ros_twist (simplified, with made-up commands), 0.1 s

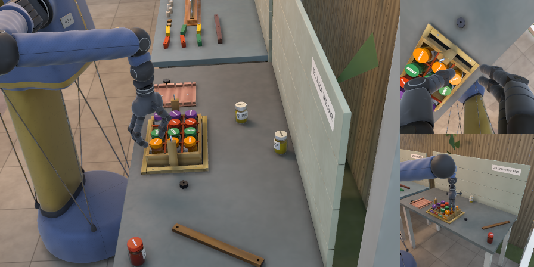R 599 -394 159, 0 1 -100, -63 -78 0, 52, tips 0 -38 177, 15 37 178, -15 36 178. Base. Camera 1214 -1734 1185, -25 78 -58, 96 27 -6

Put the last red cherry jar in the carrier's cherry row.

twist: {linear: {x: 0.053, y: -0.240, z: 0.003}, angular: {x: -0.02, y: 0.00, z: -0.47}}
gripper: {position: 0.052}
thumb: {thumb_x: 0.000, thumb_y: 0.000, thumb_z: 0.000}
index: {index_x: 0.000, index_y: 0.000, index_z: 0.000}
middle: {middle_x: 0.000, middle_y: 0.000, middle_z: 0.000}
cmd_vel: {linear: {x: 0.000, y: 0.000}, angular: {z: 0.00}}
